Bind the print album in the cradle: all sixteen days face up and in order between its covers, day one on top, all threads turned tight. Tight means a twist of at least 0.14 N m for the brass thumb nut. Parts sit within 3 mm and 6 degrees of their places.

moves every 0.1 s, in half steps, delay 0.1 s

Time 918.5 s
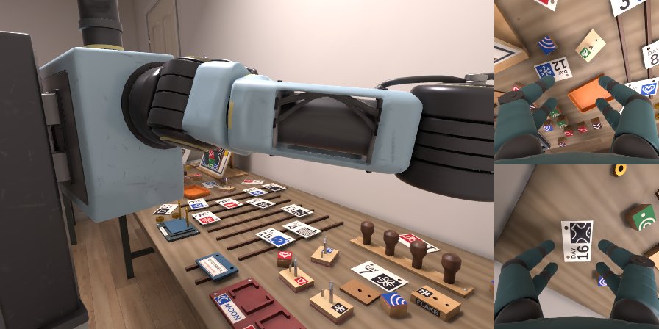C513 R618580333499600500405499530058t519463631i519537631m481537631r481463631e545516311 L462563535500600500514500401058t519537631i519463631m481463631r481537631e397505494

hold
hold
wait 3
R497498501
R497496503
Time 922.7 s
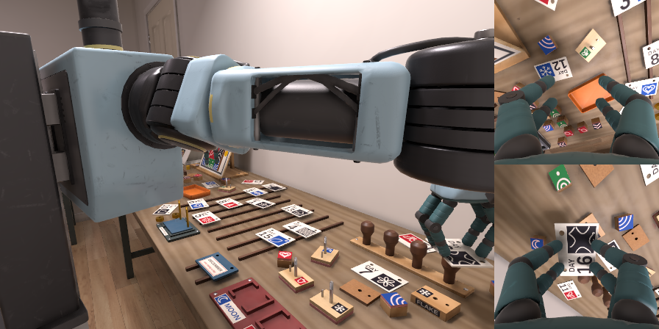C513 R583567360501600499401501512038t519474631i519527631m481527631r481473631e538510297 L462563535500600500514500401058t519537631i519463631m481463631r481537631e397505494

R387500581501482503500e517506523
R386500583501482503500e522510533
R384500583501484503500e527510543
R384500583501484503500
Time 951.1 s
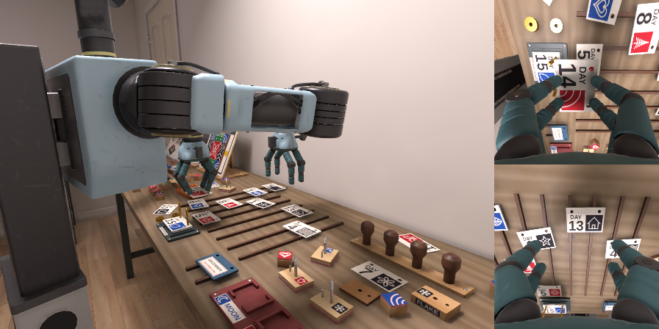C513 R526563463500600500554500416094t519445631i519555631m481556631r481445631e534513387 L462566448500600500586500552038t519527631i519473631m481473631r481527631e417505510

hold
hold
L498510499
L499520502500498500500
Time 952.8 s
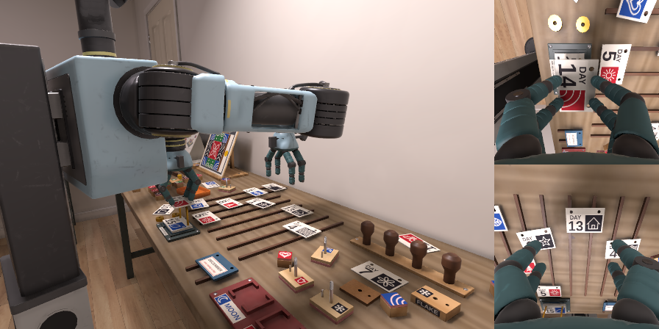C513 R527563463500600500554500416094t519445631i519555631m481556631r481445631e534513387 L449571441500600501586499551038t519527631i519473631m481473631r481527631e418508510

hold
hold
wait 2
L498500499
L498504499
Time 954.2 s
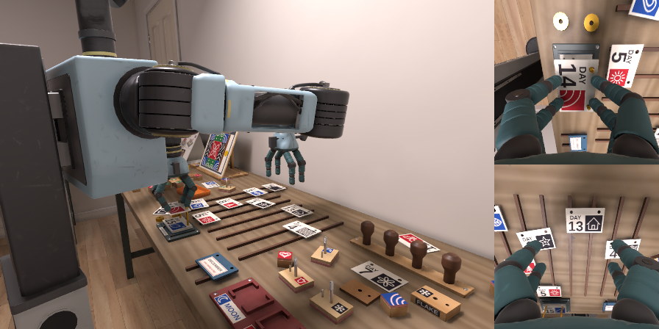C513 R527564463500600500554500416094t519445631i519555631m481556631r481445631e534513387 L448575440500600500586500551038t519527631i519473631m481473631r481527631e418511509

hold
L498520499
L498540499
L496554499
L498552499
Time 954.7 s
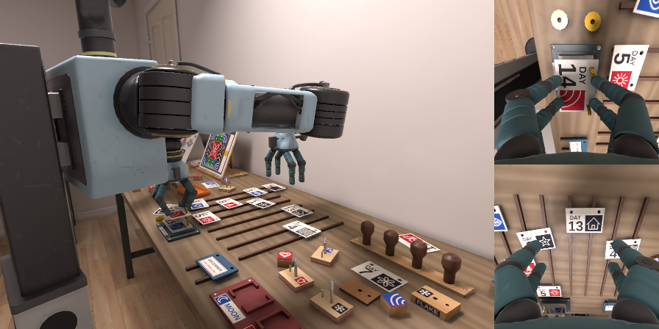C513 R527564463500600500554500416094t519445631i519555631m481556631r481445631e534513387 L448579440500600500586500551038t519527631i519473631m481473631r481527631e418512509

L499538497t500497499i500506499m500505499r500495499
L499520497t500504500i500498500m500497500r500503500
Lt500509500i500492500m500492500r500509500
Lt500510500i500491500m500490500r500510500
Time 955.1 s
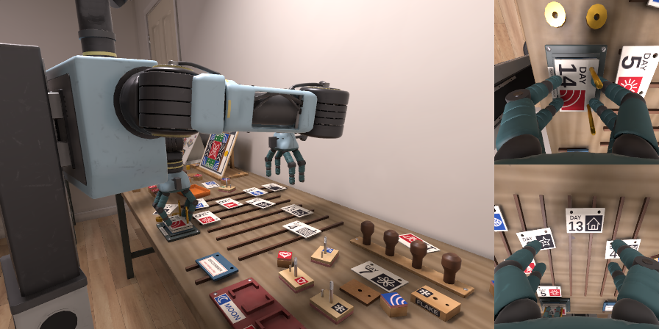C513 R527564463500600500554500416094t519445631i519555631m481556631r481445631e534513387 L448585440500600500586500551039t519528631i519473631m481472631r481527631e418516509

L498500499t500507500m500493500r500508500
Lr500504500
hold
R501502498 L498496499
R518514498 L500472500e501476503
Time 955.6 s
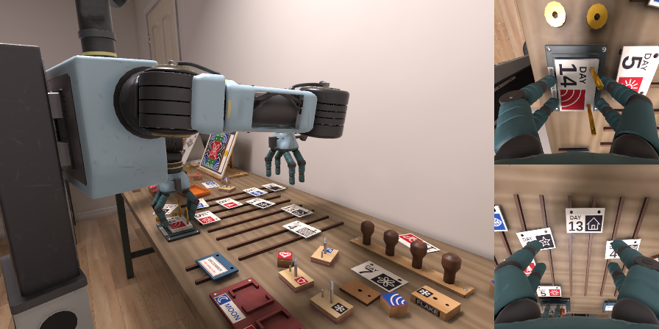C513 R527564463500600500554500416094t519445631i519555631m481556631r481445631e534513387 L447585440500600500586500551056t519536631i519464631m481464631r481536631e418516509

R535530497 L505444504e499464504
R547556497 L518414515e491450507
R547576497 L529404533e474446514
R534580499 L529424569500502500500
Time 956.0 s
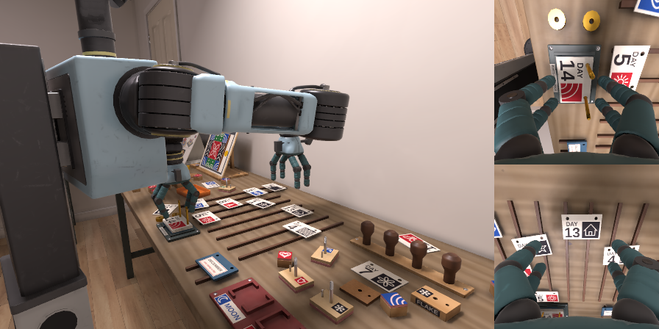C513 R531568463500600500554500416094t519445631i519555631m481556631r481445631e534514387 L449577441500600500586500551056t519536631i519464631m481464631r481536631e418511510

R517566500 L521456603
R503540499 L513482627500504500500
L508490634
L508492636502504501500
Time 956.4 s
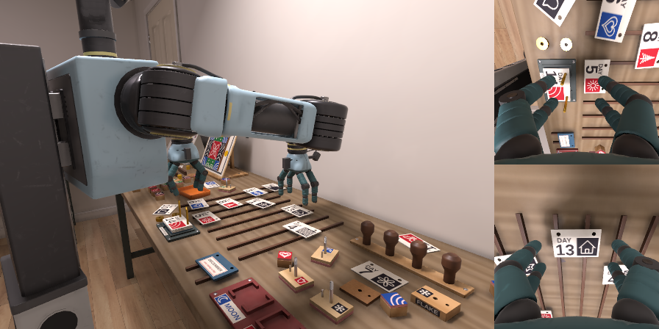C513 R536580463500600500554500416094t519445631i519555631m481556631r481445631e533519387 L453567456500600500587500550056t519536631i519464631m481464631r481536631e404505514

R499500497 L508494634
L510494635502504501500
L510494635
L510494635503504499500
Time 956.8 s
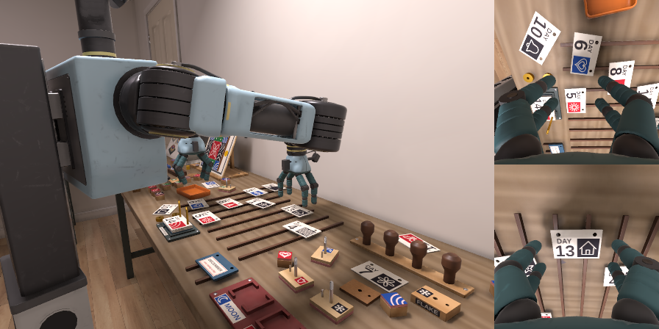C513 R536581463500600500554500416094t519445631i519555631m481556631r481445631e533519387 L455566480500600499588501548056t519536631i519464631m481464631r481536631e388505515

L510494635
L510494637
L510494637502502501500e496494499
L508494634502504501500e508492501
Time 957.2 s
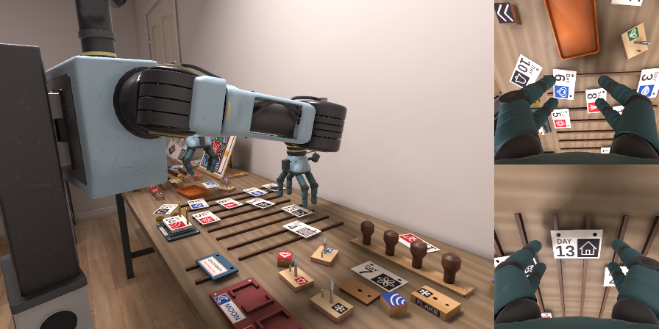C513 R536581463500600500554500416094t519445631i519555631m481556631r481445631e533519387 L457565503500600499589500546056t519536631i519464631m481464631r481536631e381505515

L510494635
L510494635504504499500
L510494630
L507494608
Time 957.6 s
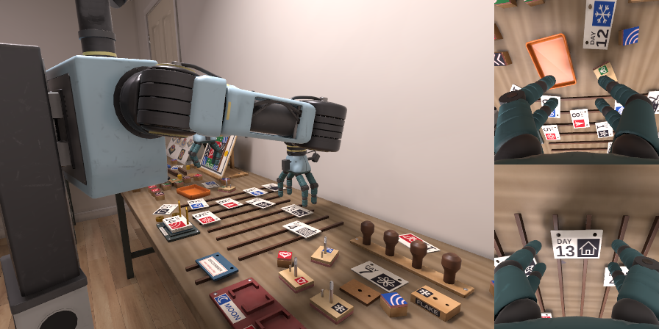C513 R536581463500600500554500416094t519445631i519555631m481556631r481445631e533519387 L458564527500600499589501545056t519536631i519464631m481464631r481536631e383504515

L505496582503502499500
L503496547
L502498520
hold
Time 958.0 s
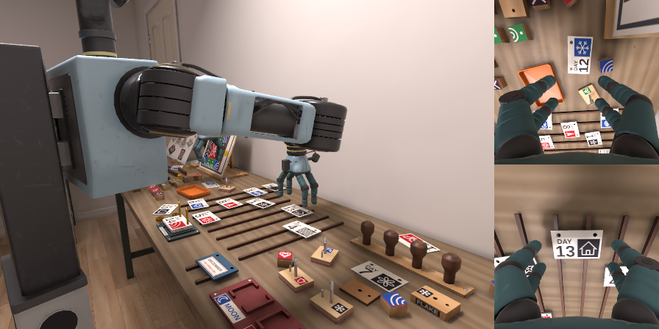C513 R536581463500600500554500416094t519445631i519555631m481556631r481445631e533519387 L459564543500600499590500543056t519536631i519464631m481464631r481536631e388504515

hold
hold
R501518498
R501536498
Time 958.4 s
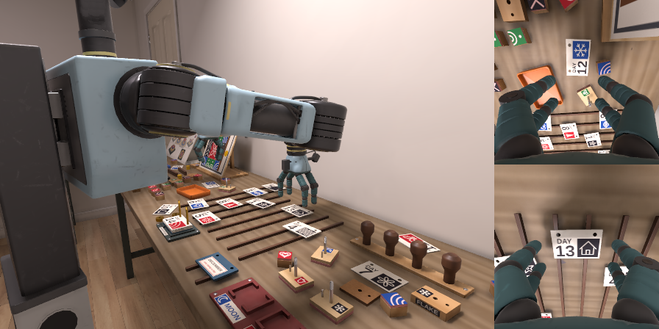C513 R536581463500600500554500416094t519445631i519555631m481556631r481445631e533519387 L459564544500600500590500543056t519536631i519464631m481464631r481536631e388504515

R501552498
R501554498
R499540497
R499522497t500505500i500495500m500495500r500505500
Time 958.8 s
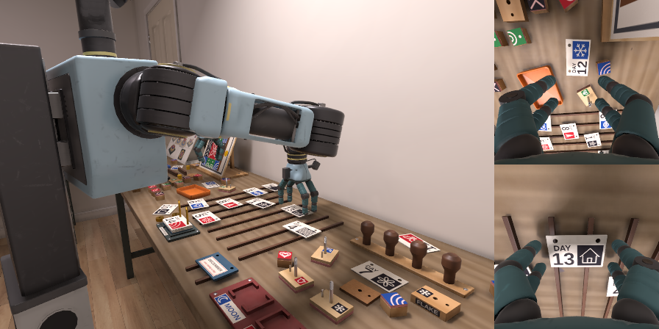C513 R536589463500600500554500416094t519445631i519555631m481556631r481445631e532523387 L459564544500600500590500543056t519536631i519464631m481464631r481536631e388504515

R499508497
R501502498t500505500i500495500m500495500r500505500
Rt500501500i500499500m500495500r500505500
Rt500503501i500495501m500495501r500505501
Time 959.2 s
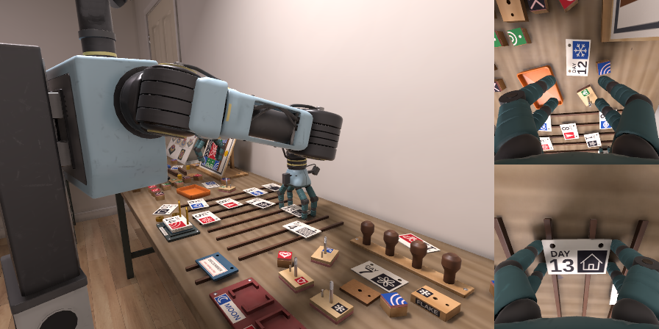C513 R536592463500600500554500416087t519449631i519552631m481552631r481448631e532524388 L459564544500600500590500543056t519536631i519464631m481464631r481536631e388504515

Rt500507501i500489501m500490501r500510501
Rt500508500i500487501m500489501r500511501
Rt500507500i500488501m500489501r500511501
R499494497
R499470497t500507501
R495442496
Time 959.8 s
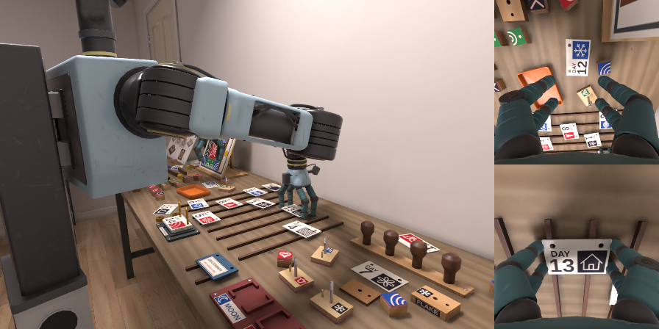C513 R536591463500600500554500416085t519450631i519551631m481551631r481450631e532524388 L459564544500600500590500543056t519536631i519464631m481464631r481536631e388504515

R480412491
R456396487500502500500
R425410478
R396436470
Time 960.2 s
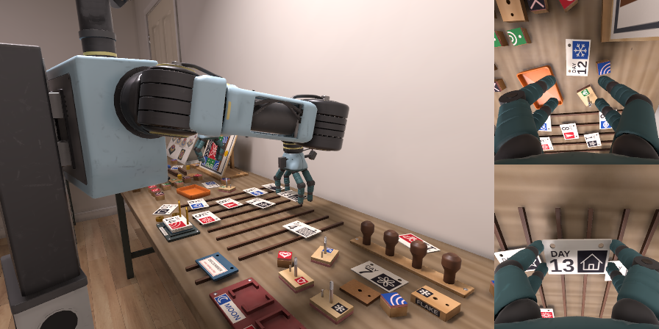C513 R532576462500600501553500415085t519450631i519551631m481551631r481450631e534519386 L459564544500600500590500543056t519536631i519464631m481464631r481536631e388504515

R377468464
R369486463
R365496462
R363500461499502502500
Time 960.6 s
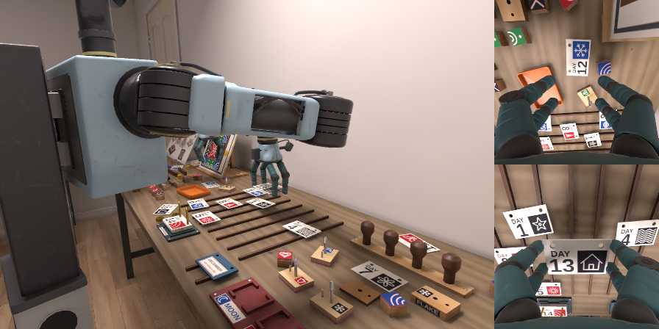C513 R511571457501600501553500415085t519450631i519551631m481551631r481450631e535517383 L459564544500600500590500543056t519536631i519464631m481464631r481536631e388504515

R363500461
R363500461
R363500461
R363502461
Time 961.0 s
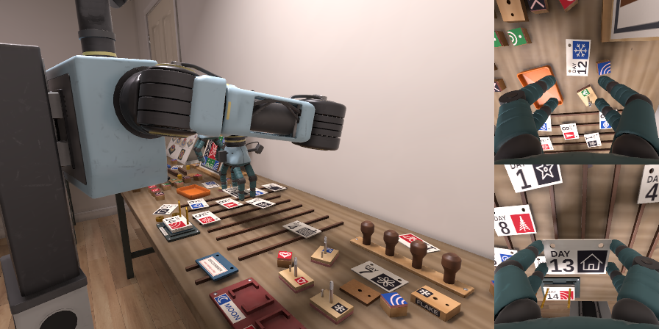C513 R488570450501600501552500415085t519450631i519551631m481551631r481450631e533519387 L459564544500600500590500543056t519536631i519464631m481464631r481536631e388504515

R363500461
R363500461499502502500
R366500460
R371500462
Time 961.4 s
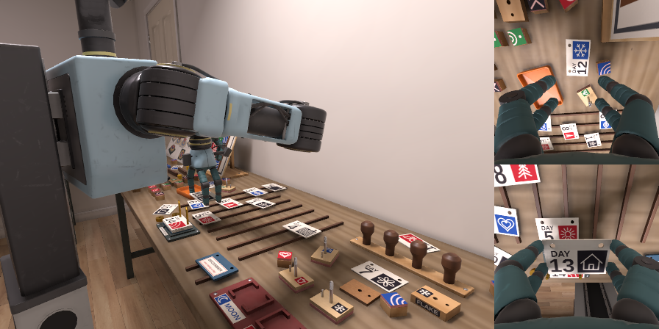C513 R465571444501600501552500414085t519450631i519551631m481551631r481450631e527521397 L459564544500600500590500543056t519536631i519464631m481464631r481536631e388504515

R393502467
R420506474
R455506484
hold
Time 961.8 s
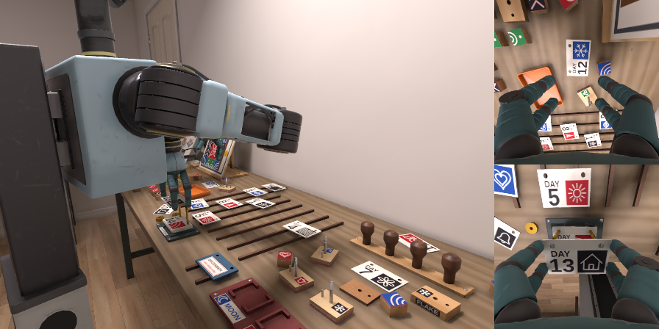C513 R447571439501600500551500414085t519450631i519551631m481551631r481450631e517524408 L459564544500600500590500543056t519536631i519464631m481464631r481536631e388504515

R495500496
R499500497499500502500
hold
hold
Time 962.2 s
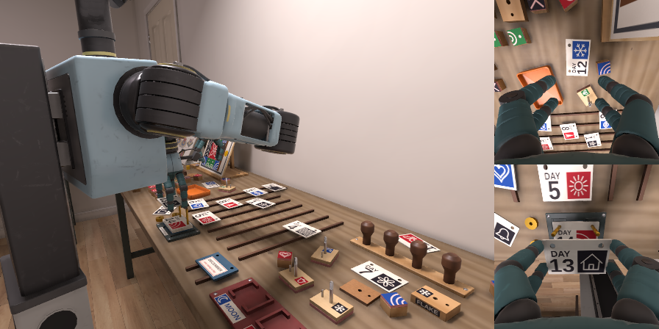C513 R446572439500600500551500414085t519450631i519551631m481551631r481450631e516524410 L459564544500600500590500543056t519536631i519464631m481464631r481536631e388504515

R503502499
R506504502
R508506503
R509506505
R507508505
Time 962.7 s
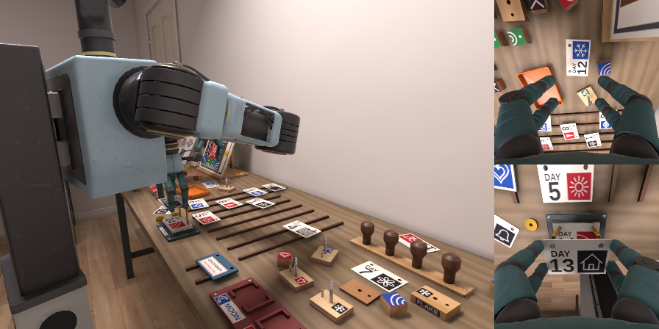C513 R446572439500600500551500414085t519450631i519551631m481551631r481450631e516525409 L459564544500600500590500543056t519536631i519464631m481464631r481536631e388504515

R507508505
R504510501
R503510499
R501512498
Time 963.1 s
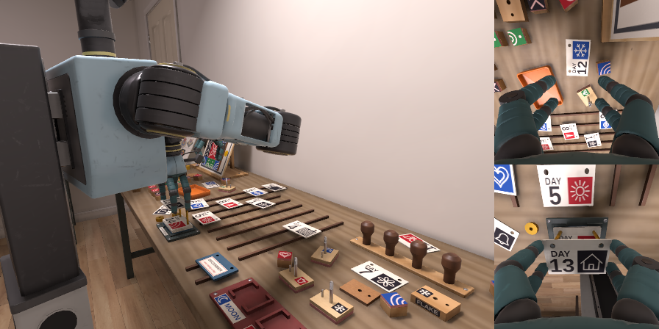C513 R447574440500600500551500414085t519450631i519551631m481551631r481450631e517525408 L459564544500600500590500543056t519536631i519464631m481464631r481536631e388504515

R501512498
R501512498
R501512496
hold
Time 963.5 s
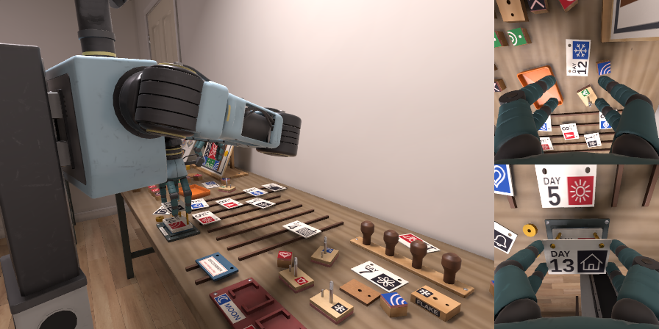C513 R448576440500600500551500414085t519450631i519551631m481551631r481450631e517526408 L459564544500600500590500543056t519536631i519464631m481464631r481536631e388504515

hold
R499500497
hold
hold
R499518497
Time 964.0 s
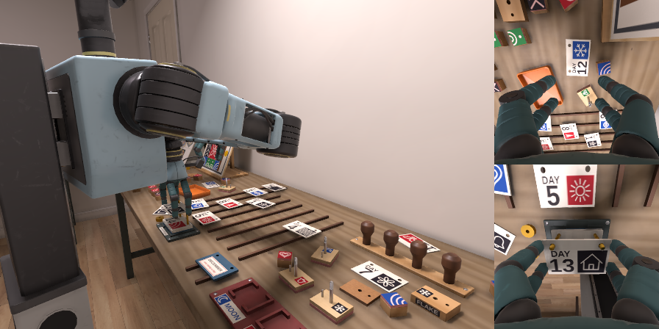C513 R448577440500600500551500414085t519450631i519551631m481551631r481450631e517526408 L459564544500600500590500543056t519536631i519464631m481464631r481536631e388504515

R501536498
R501548496
R501548496t500505501i500491501m500492501r500508501
R499536496t500502500i500497500m500497500r500503500
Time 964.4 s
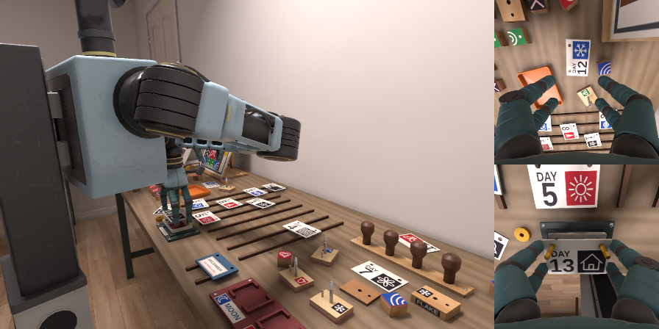C513 R448583440500600500551500414085t519450631i519551631m481551631r481450631e516528407 L459564544500600500590500543056t519536631i519464631m481464631r481536631e388504515

R499520497t500499500i500501500m500501500r500499500
Rt500497500i500503500m500503500r500497500
Rt500496500i500504500m500504500r500496500
hold
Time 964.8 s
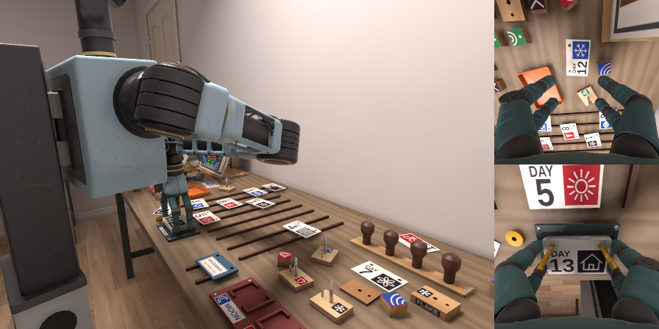C513 R448587440500600500551500414090t519447631i519553631m481553631r481447631e516530407 L459564544500600500590500543056t519536631i519464631m481464631r481536631e388504515

Rt500498500
hold
R501494498r500499500 L501502498
R501470498 L499518502
R501440496 L497540509
R506406494500498500500 L493564514
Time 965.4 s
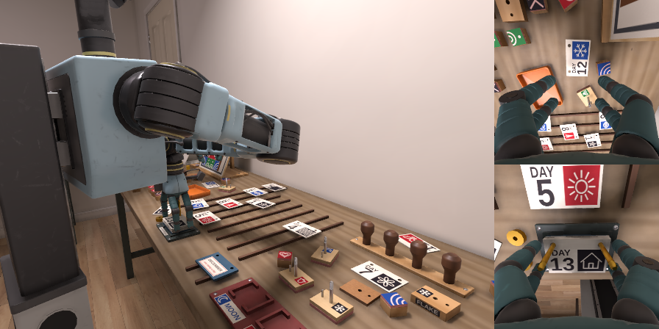C513 R448586440500600500551500414095t519445631i519556631m481556631r481445631e516529407 L459565544500600500590500543056t519536631i519464631m481464631r481536631e388505515

R518392489500496500500 L492580518
R552412472500488500500 L492576516
R588446454500480500500t500506500i500493500m500493500r500506500 L494558513
R616474441498474499500t500512500i500487500m500487500r500512500 L496532505
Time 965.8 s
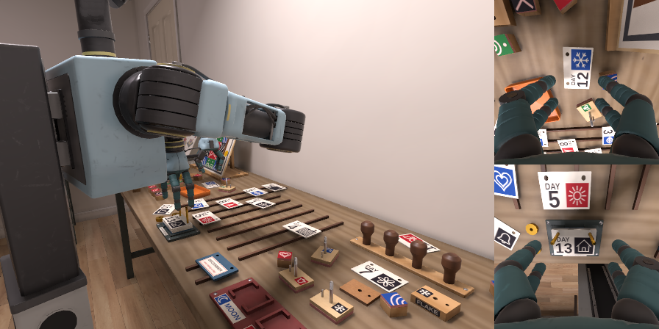C513 R451569439500600501554501416095t519445631i519556631m481556631r481445631e520522406 L458577548500600500590500543056t519536631i519464631m481464631r481536631e390509515

R626488436499472497500t500512500r500512500
R626494436499472497500t500512500i500488500m500488500r500512500 L499502497
R626498436499472497500t500512500i500488500m500488500r500512500
R626498436498472499500t500512500i500488500m500488500r500512500
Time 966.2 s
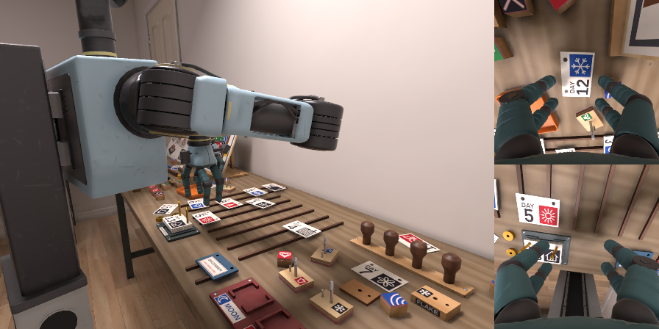C513 R472566429500600501566501425070t519457631i519544631m481544631r481456631e534519385 L458582549500600500590500543056t519536631i519464631m481464631r481536631e390511515

R628498437498472499500t500512500i500488500m500488500r500512500
R628498437498472499500t500512500i500488500m500488500r500512500
R627498434499472497500t500512500i500488500m500488500r500512500
R627498434499472497500t500512500i500488500m500488500r500512500
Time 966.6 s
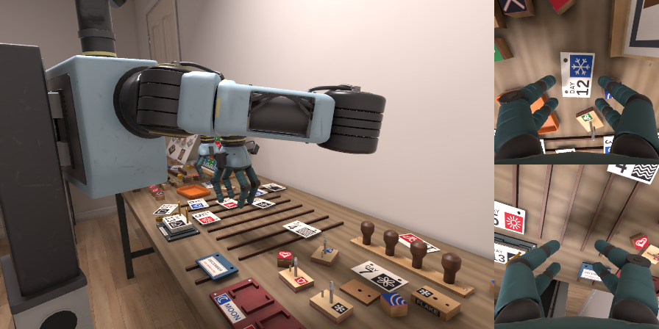C513 R493566419499600500578501437042t519472631i519530631m481530631r481469631e539515357 L458582549500600500590500543056t519536631i519464631m481464631r481536631e390511515

R626496436499472497500t500505500i500488500m500488500r500512500
R628496437501472498500t500505500i500495500m500495500r500505500
R628496437501472498500t500503500i500495500m500495500r500506500
R628498437499474497500t500504499i500496499m500496499r500504499
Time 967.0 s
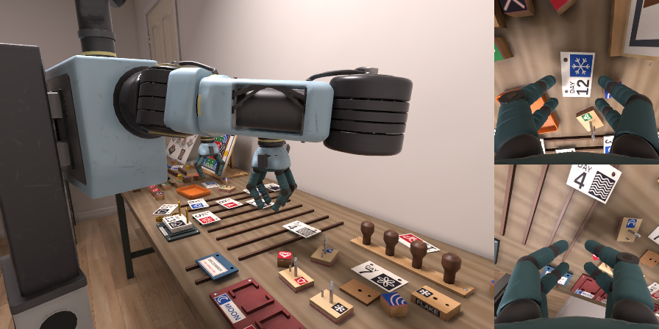C513 R515565409499600500587501451020t519482631i519518631m481518631r481482631e534511334 L458582549500600500590500543056t519536631i519464631m481464631r481536631e390511515

R626498436499472497500t500501500i500499500m500499500r500501500
R626498436499472497500t500504499i500495498m500495498r500505498
R628496437499472497500t500500501i500499500m500499500r500501500
R628496437499472497500
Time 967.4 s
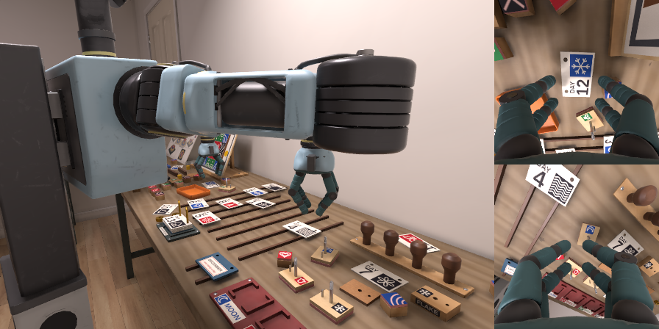C513 R537565398499600501594501466014t519485631i519515631m481515631r481485631e528508322 L458582549500600500590500543056t519536631i519464631m481464631r481536631e390511515

R626496436498472499500t500499500i500501501m500501501r500499501
R626496436501472498500
R626496436501472498500
R626498436499472497500
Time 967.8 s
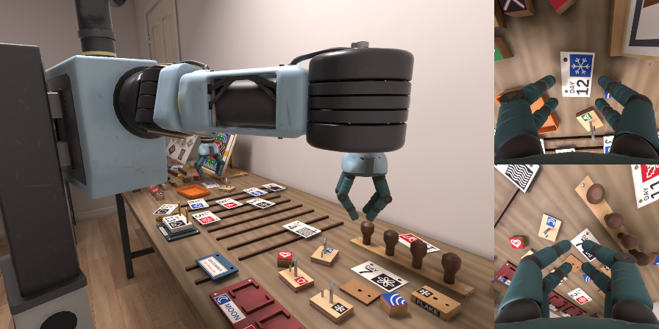C513 R560564388499600500598501482013t519485631i519515631m481515631r481485631e526507319 L458582549500600500590500543056t519536631i519464631m481464631r481536631e390511515

R621498438499474497500
R603498447499478497500
R578498459499482497500
R545498475
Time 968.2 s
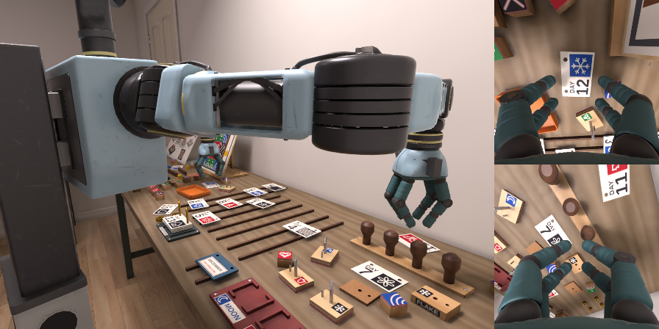C513 R581564378499600501600501498013t519485631i519515631m481515631r481485631e528508322 L458581549500600500590500543056t519536631i519464631m481464631r481536631e390511515

R519498488
hold
hold
hold
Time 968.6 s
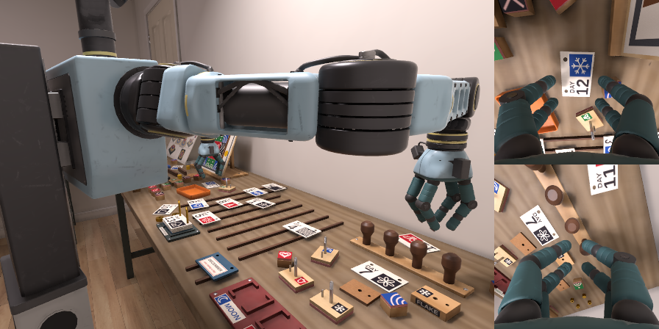C513 R587563375499600500600501503013t519485631i519515631m481515631r481485631e529509324 L458581548500600500590500543056t519536631i519464631m481464631r481536631e390511515

hold
hold
R497500501
hold
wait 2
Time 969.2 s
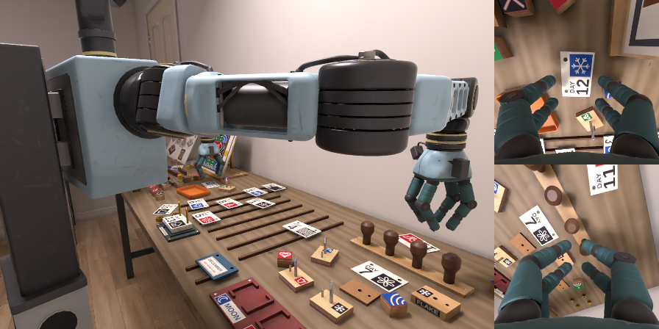C513 R587564375500600500600500503013t519485631i519515631m481515631r481485631e529509324 L458581549500600500590500543056t519536631i519464631m481464631r481536631e390511515

L497516503500502500500t500499500i500502500m500502500r500498500
L498534506500504500500t500495500i500507500m500507500r500493500
L499548504t500499500i500501500m500501500r500499500
L497550501m500499500
L498538499
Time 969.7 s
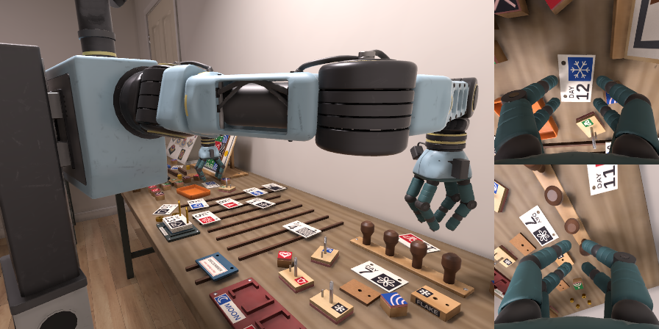C513 R587564375500600500600500503013t519485631i519515631m481515631r481485631e529509324 L458586549500600500591500542050t519534631i519468631m481468631r481533631e391513515

L496522499t500494500i500506500m500506500r500494500
Lt500488500i500512500m500512500r500488500
L497500501t500488500
L497500501t500499500i500502500m500502500r500498500
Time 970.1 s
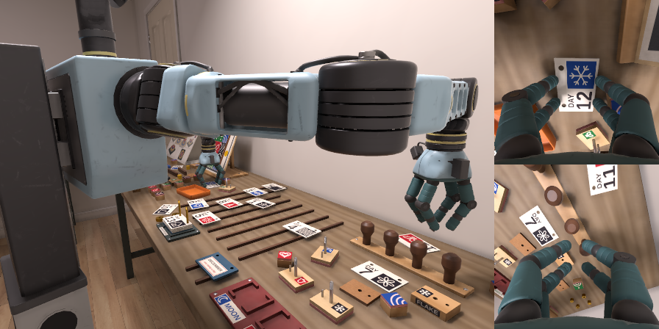C513 R587564375500600500600500503013t519485631i519515631m481515631r481485631e529509324 L458591549500600500591500542045t519530631i519469631m481469631r481531631e392515515

Lt500496499i500507498m500507498r500494498
Lt500494498i500511497m500511497r500490497
hold
Lr500490498
L497496501
L497474501
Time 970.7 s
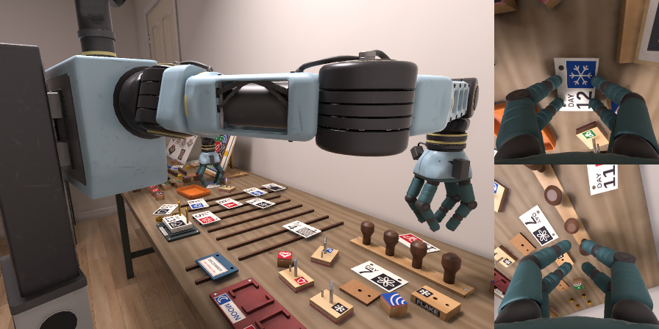C513 R587564375500600500600500503013t519485631i519515631m481515631r481485631e529509324 L458591549500600500591500542038t519527631i519473631m481473631r481527631e392515515

L498442499500502500500
L498406493500506500500e486460504
L500388481500514500500
L506402447500542500500
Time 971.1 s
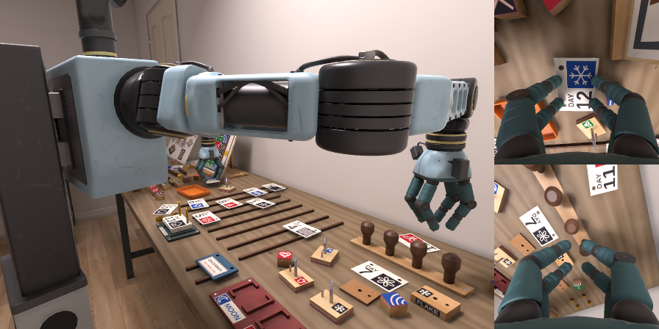C513 R587564375500600500600500503013t519485631i519515631m481515631r481485631e529509324 L458583549500600500591500541038t519527631i519473631m481473631r481527631e391512515

R498498499 L510430410500572500500
L515462383499596502500
L518480371499608502500
L518492364497612501500
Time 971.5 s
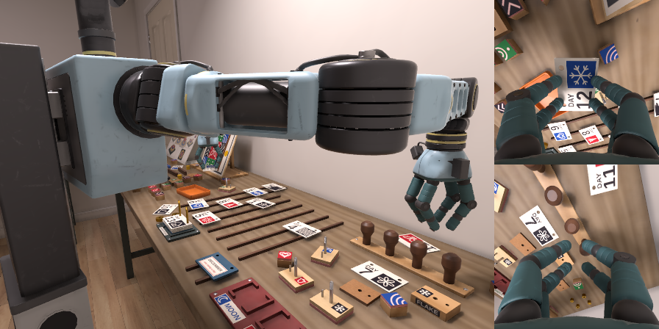C513 R587564375500600500600500503013t519485631i519515631m481515631r481485631e529509324 L460569537500600501600500507038t519527631i519473631m481473631r481527631e386506515

L518496362497614501500e512496502
L517496360497614501500e523496500
L519496360497616501500e534494499
L519496360497616501500e540496501
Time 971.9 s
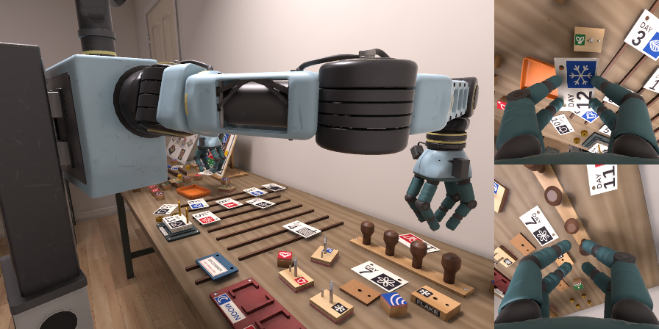C513 R587564375500600500600500503013t519485631i519515631m481515631r481485631e529508324 L464568514500600501582501443038t519527631i519473631m481473631r481527631e387505515

L518496362498614499500e554496498
L516496362497614501500
L516496362497614501500
L518496362497614501500
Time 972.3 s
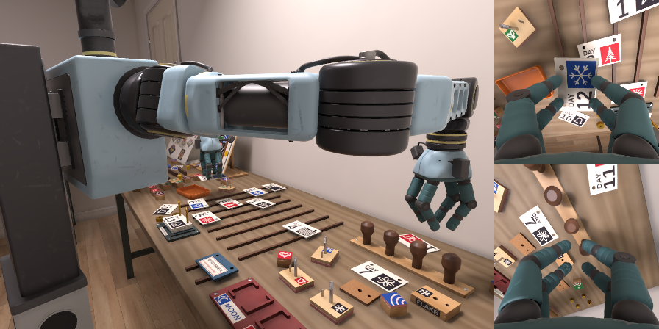C513 R587564375500600500600500503013t519485631i519515631m481515631r481485631e529509324 L467567490500600501528501404038t519527631i519473631m481473631r481527631e395505515

L518496362496614501500
L518496362496614501500
L517496360498614499500
L516496362498614499500e605494454
